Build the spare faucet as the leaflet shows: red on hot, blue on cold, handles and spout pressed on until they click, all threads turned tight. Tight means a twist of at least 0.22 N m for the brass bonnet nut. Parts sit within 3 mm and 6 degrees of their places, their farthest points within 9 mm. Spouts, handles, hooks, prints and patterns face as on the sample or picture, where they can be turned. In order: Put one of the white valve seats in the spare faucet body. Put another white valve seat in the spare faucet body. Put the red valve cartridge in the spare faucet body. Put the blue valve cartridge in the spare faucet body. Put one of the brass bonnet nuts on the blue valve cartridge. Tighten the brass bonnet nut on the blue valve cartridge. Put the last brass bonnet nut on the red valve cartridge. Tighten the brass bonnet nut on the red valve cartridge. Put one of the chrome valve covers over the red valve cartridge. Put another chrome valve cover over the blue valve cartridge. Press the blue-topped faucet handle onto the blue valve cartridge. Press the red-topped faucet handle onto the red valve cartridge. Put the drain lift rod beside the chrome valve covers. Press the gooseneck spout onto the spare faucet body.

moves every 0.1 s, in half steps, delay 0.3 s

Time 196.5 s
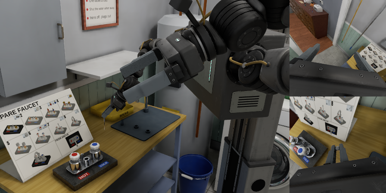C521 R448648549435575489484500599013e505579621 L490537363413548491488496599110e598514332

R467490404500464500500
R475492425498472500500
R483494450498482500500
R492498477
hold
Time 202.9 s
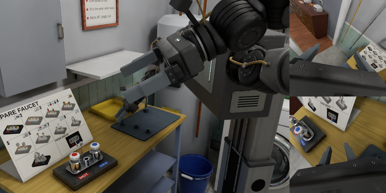C521 R468655562434574484476500597041e526575633 L490537363413548491488496599110e598515332

R556510616500536502500
R556510614500538502500
R558512614500540502500
R560512613502542502500
R558510614502542502500
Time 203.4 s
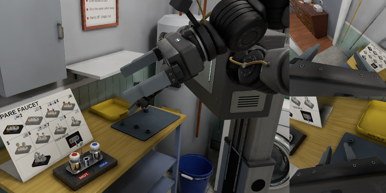C521 R482658590431573502503500600041e535566638 L490537363413548491488496599110e598515332

R557512608500542502500
R557512608500544502500
R557512606502544502500
R556510604502542502500
R553510598502540502500
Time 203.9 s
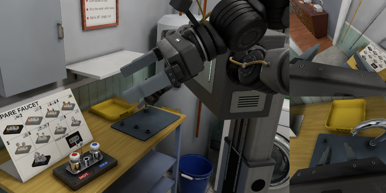C521 R497660617435572526536500593041e539562639 L490537363413548491488496599110e598515332

R544508578500532500500
R531506553500522500500
R517502528
R506500509502504500500
hold
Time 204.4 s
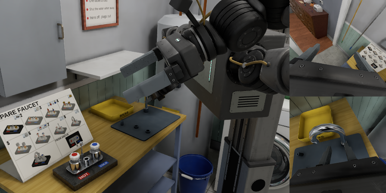C521 R510663641446571546565500576041e540559640 L490537363413548491488496599110e598515332

hold
R500500498
hold
hold
hold
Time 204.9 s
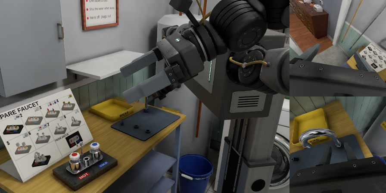C521 R512663645449570549569500572041e540558640 L490537363413548491488496599110e598514332

R493510505
R486520513498500500500
R473534523
R469544530
R470540527
R481528519
R491512508
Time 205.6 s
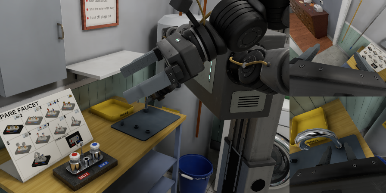C521 R510667647448570549569500573041e539559640 L490537363413548491488496599110e598514332

R496504503
hold
hold
hold
R500500500500502500460
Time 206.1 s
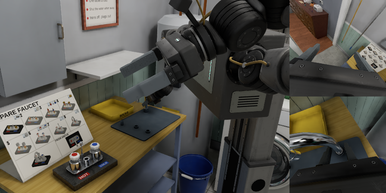C521 R505673651448571549569500573041e539562639 L490537363413548491488496599110e598515332

hold
hold
hold
hold
hold
hold
